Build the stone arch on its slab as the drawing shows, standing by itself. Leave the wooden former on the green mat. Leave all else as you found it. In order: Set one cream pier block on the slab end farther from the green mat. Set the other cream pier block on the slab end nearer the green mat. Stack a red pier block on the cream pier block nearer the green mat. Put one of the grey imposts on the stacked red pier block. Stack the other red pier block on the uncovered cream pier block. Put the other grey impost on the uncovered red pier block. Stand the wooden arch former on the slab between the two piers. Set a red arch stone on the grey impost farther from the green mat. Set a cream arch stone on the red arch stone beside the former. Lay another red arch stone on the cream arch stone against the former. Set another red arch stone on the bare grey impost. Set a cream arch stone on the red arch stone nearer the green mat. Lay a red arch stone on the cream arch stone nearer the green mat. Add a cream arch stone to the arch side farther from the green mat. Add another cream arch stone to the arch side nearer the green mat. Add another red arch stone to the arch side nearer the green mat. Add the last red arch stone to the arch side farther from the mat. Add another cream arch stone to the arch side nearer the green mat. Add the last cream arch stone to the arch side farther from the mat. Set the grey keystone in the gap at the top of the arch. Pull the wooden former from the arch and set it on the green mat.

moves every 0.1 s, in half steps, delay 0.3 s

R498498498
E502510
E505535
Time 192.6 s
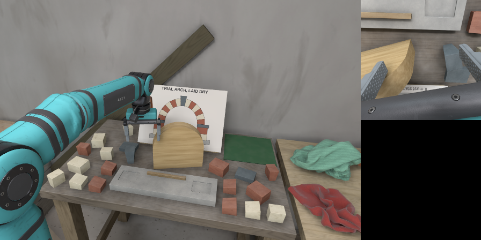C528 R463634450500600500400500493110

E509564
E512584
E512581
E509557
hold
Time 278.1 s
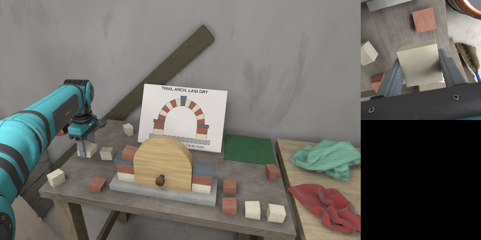C528 R418630431497600501481500402050

R626464510503502516500
R627496512505502524500
R612532510505500525500
R592554510505500524500
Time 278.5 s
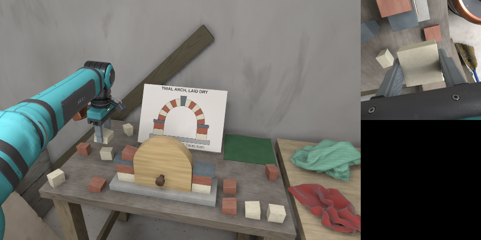C528 R436618432492600502480500402050

R560558506504500518500
R535548503
R514528499
hold
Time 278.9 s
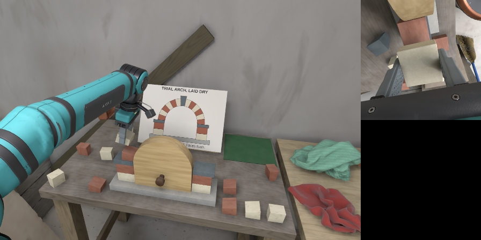C528 R452624434478597504480500402050

hold
hold
R500498498
hold
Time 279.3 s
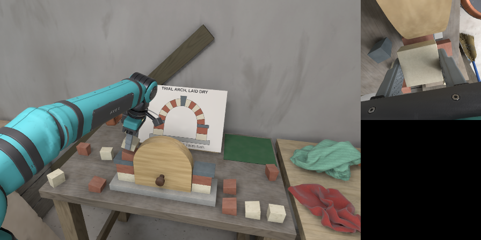C528 R454628434477597505480500402050

R502502498
R504510497
R504518497500502502500
R504520497
R502516500
R500512498502500500500
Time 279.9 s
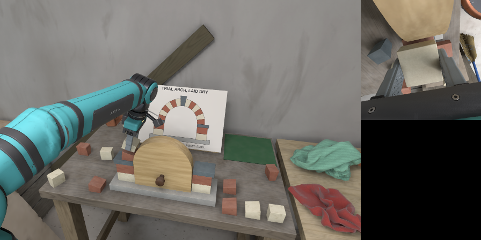C528 R454630434476597504480500402050

hold
R500504498
hold
hold
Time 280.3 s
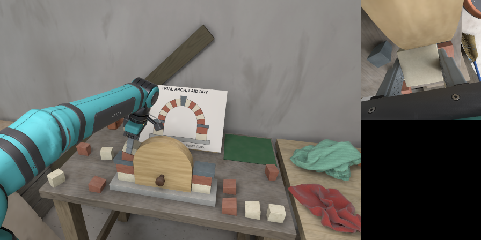C528 R454633434476597505479500402050

R500496498
hold
hold
hold
R500498498500500500516
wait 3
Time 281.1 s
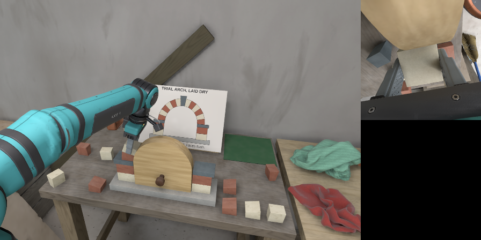C528 R454633434476597505479500402050

hold
R504486497
R507468496
R509436492
R503410487
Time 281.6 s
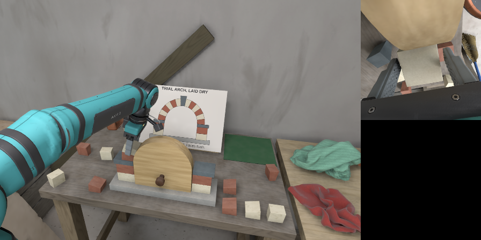C528 R454633434476597505479500402066

R475398479500500498500
R436404468499500496504
R400440462498498492500
R379484460497498486500
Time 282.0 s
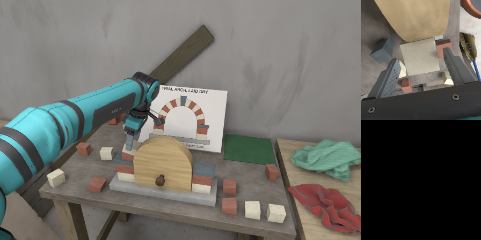C528 R455623433476597505479500402066

R378534466497498484500
R386572472496498482500
R404602481496498482500
R420622488496498482500
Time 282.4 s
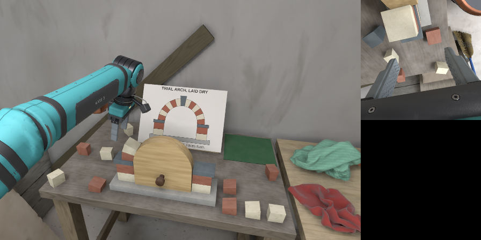C528 R440614428481598504480500402070

R440636494497498484500
R455642497497500486500
R471640499498500488500
R482632501498500490500
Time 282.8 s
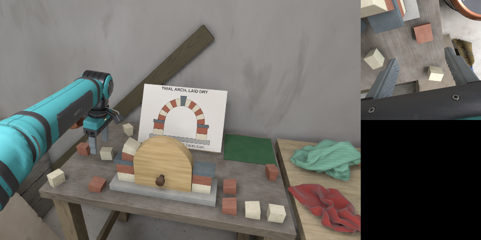C528 R425630425492600502481500402070

R490606502
R494578501501500496500
R498544498502500498500
hold
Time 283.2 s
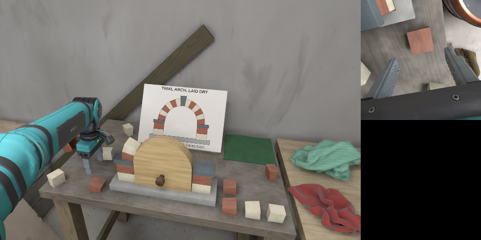C528 R420652425499600500481500402070

hold
hold
hold
R500516498
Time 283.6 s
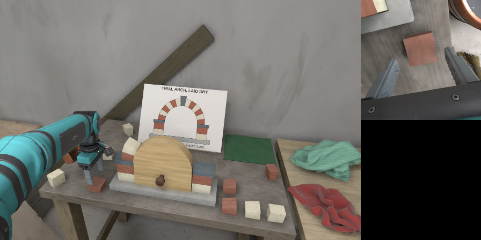C528 R420660425500600500481500402070

R500534500
R500548500
R500550500
R500544498
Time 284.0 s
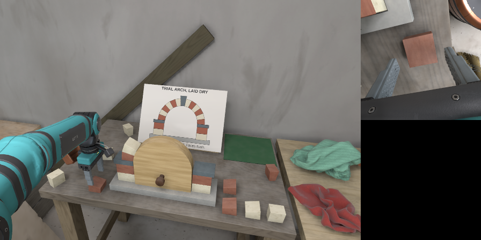C528 R420663425500600500481500402070

R500538498
R500526498
R500516498500500500471
hold
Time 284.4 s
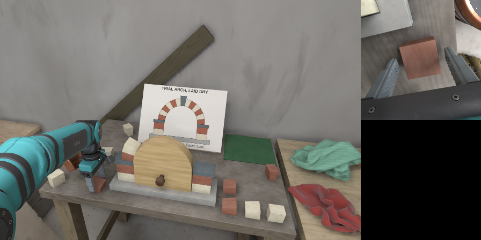C528 R420670425500600500481500402070

hold
hold
R500496498
R500484498
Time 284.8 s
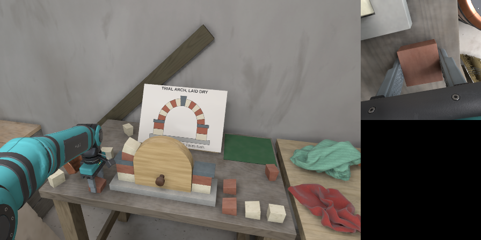C528 R420672425500600500481500402050

R502464498
R504428499
R506396501
R513372504
R519360504
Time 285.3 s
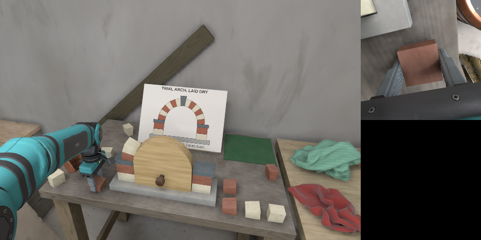C528 R420668425500600500481500402050

R532358506500502500500
R542360506
R554366508
R567372509
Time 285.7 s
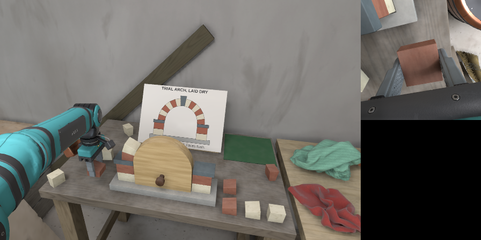C528 R422648426500600500481500402050

R582380510500500500500
R594390510501500504500
R606402511502500510500
R611418513504500518500
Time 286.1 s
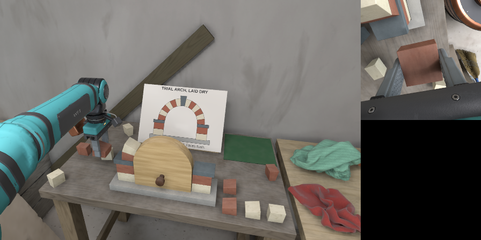C528 R432627428499600500480500402050

R605446514507502533500
R593474516509502547500
R571508516511502557500
R548536515512500559500
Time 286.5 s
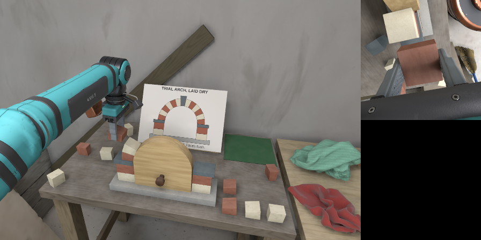C528 R449613430490599502480500402050

R525550511510500547500
R509548506506500529500
R500530502
R498514498
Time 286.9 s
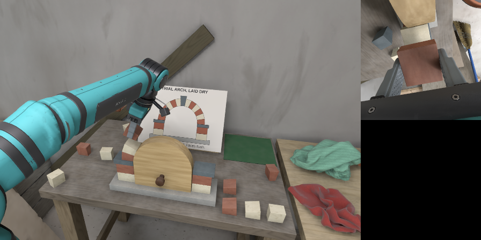C528 R458617433460591508480500402050

R497502496502500502500
hold
hold
R500498498
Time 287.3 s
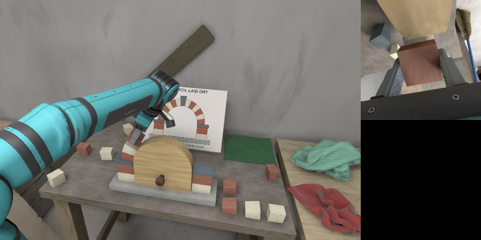C528 R458621433455589509480500402050

R500500498
R500508498
R498516498
R496520499
R496516499
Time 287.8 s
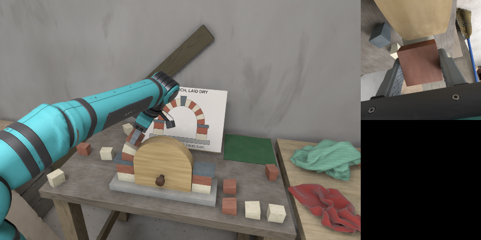C528 R458621433454588510480500402050

R496510499500500498500
hold
R498504498
hold
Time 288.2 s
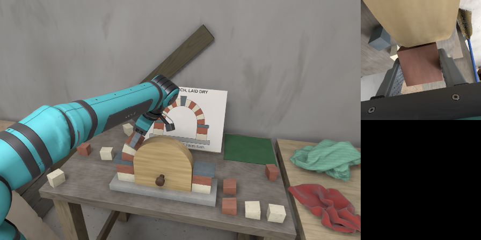C528 R458625433454588510480500402050

hold
R500498498500500500500
hold
hold
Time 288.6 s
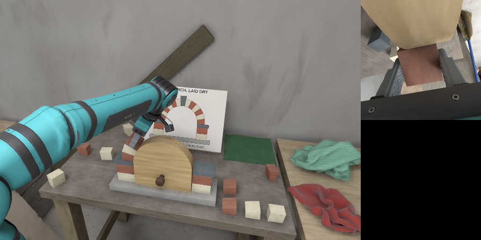C528 R457625433455589509480500402050

R500500498500500500516
hold
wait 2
R500496498
R505486497
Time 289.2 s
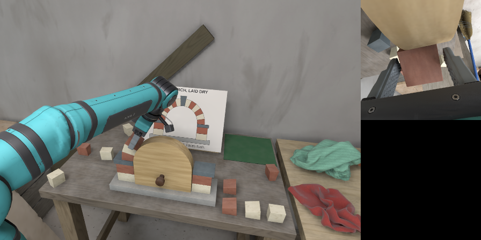C528 R457626434455589509480500402066

R513470495
R533442491500508498500
R552418487499520496504
R572412482498540490500
R585424477495560487500
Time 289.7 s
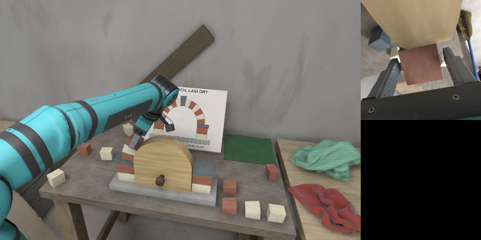C528 R459623433455589509479500402066

R592444474493574483500
R597464472491582484500
R598480471489584483500
R601492470485586486500
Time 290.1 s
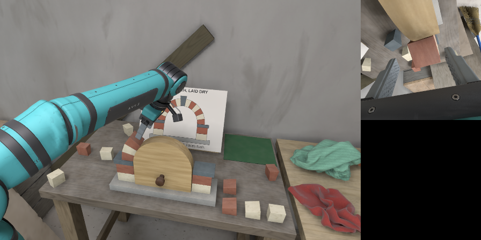C528 R470611431462591517458499409070

R603504466484586488500
R606512464484586488500
R607520460481584489500
R606526460480584491500
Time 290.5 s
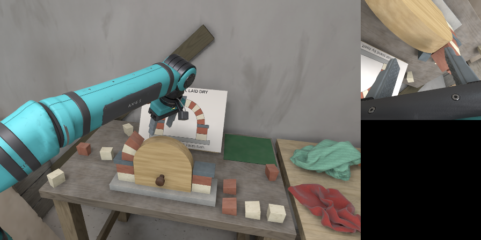C528 R486607426479595524422499438070

R604534460479584494500
R605538458478586496500
R601544458480584499500
R599546457480584501500
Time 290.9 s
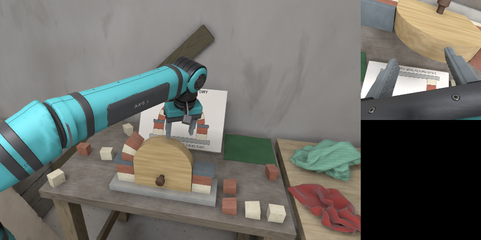C528 R503610421494598520402499480070

R597552457480584504500
R593554458478586504500
R588558460480586509500
R581562461483584510500
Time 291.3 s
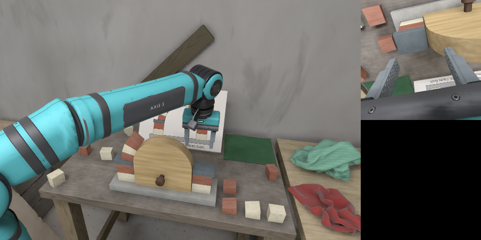C528 R519617414501599510403498526070

R575566465484584512500
R568568466486584514500
R560570470487584516500
R553574470489584517500
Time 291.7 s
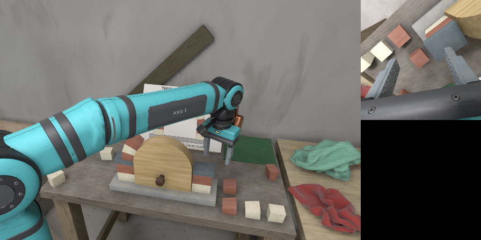C528 R533627408498600500426499567070

R543578474493584517500
R536584479495584517500
R526590483497578516500
R517592487497572516500
